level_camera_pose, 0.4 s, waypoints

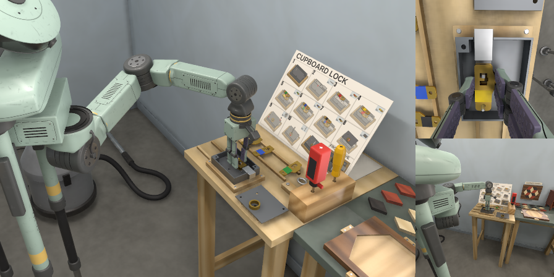R 100 878 1128, 0 100 -2, -85 -1 -53, 29. Base. Camera 932, 0 58 82, 100 0 0
R525719532500600498415499447029 B500500500

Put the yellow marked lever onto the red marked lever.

R525721532500600498415499447019
